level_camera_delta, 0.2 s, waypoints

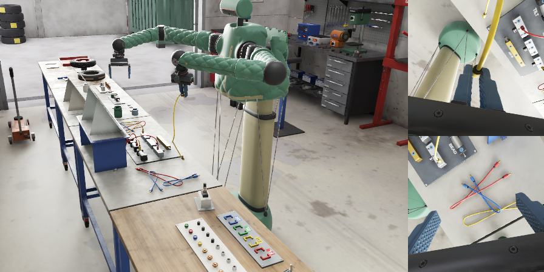R -542 676 2630, 4 95 -32, -99 1 -11, 110. L -93 627 2101, 10 97 23, -91 -1 42, 12. Base. Camera 1866, 1 38 92, 100 -2 0

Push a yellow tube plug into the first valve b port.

R500500500 L489460495490508504488 B500500500
